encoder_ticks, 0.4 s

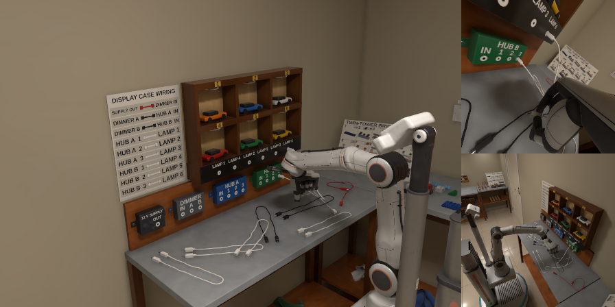R joints 5 2 105 -67 69 65, 601 -186 64, 7 -14 -99, 37 -92 15, 0, tips 24 52 154, 26 80 157, 9 64 89, -15 61 80, -31 60 72. Torso joints 290. Base. Camera -475 1135 835, 72 -62 -31, -66 -75 -4
2099,2070,3240,1283,2837,2792,0,24,52,154,26,80,157,9,64,89,-15,61,80,-31,60,72,290,0,0,2048

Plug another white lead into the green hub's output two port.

2026,2113,3295,960,2895,3155,0,26,67,146,29,65,148,9,64,89,-15,61,79,-30,59,73,290,0,0,2048
